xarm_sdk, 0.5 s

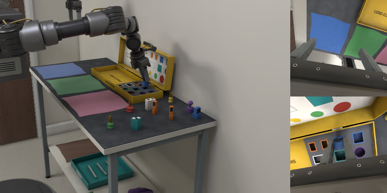R 695 -188 878, 34 -1 -94, -4 -100 0, 25. L 541 329 1093, 0 0 -100, 0 -100 0, 110. Base. Camera -215 -1605 1436, 50 78 -36, 85 -53 2
right.set_servo_cartesian([695.3, -187.9, 878.2, -180.0, -19.8, -2.3])
right.set_gripper_position(195)
left.set_servo_cartesian([540.8, 329.5, 1092.8, 180.0, 0.0, 0.0])
left.set_gripper_position(850)
base.move(0.0, 0.0, 0.0)

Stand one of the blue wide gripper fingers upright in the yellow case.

right.set_servo_cartesian([695.7, -187.2, 870.2, -180.0, -19.8, -2.5])
right.set_gripper_position(160)
left.set_servo_cartesian([540.8, 329.6, 1092.7, 180.0, 0.0, 0.0])
